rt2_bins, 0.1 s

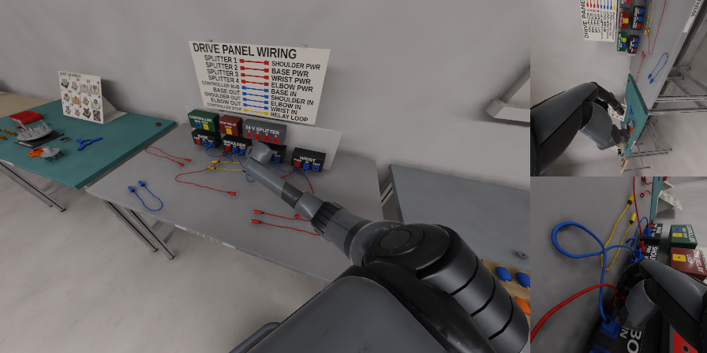R 742 -384 41, 32 -69 -65, 86 51 -11, 2, tips 15 34 107, 25 60 109, 6 45 64, -14 43 57. L 517 391 286, 66 41 -64, -64 74 -18, 15, tips 17 -24 123, 25 -69 125, 6 -44 75, -13 -40 66. Base. Head -31 44. Camera 121 -42 598, 62 -37 -70, -51 -86 0

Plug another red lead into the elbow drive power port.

0 126 132 129 128 128 128 240 128 128 128 128 129 127 128 128 128 128 128 128 128 128 128 128 128 128 214 128 128 128 128 128 128 128 128 128 128 128 128 128 128 128 128 128
